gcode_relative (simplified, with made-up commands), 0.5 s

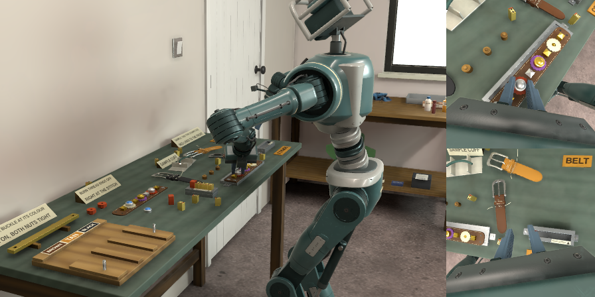R 389 -258 124, 40 15 -90, 33 -94 -1, 30. L 338 87 35, 31 -52 -80, -87 -48 -3, 24. Base. Camera -356 1813 632, 39 -88 -27, -92 -40 0

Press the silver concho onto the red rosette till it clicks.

T1 G91 G1 X-0.1 Y-0.5 Z0.0
T2 G91 G1 X0.2 Y0.4 Z10.0 A0.0 B0.0 C0.0 S0.0
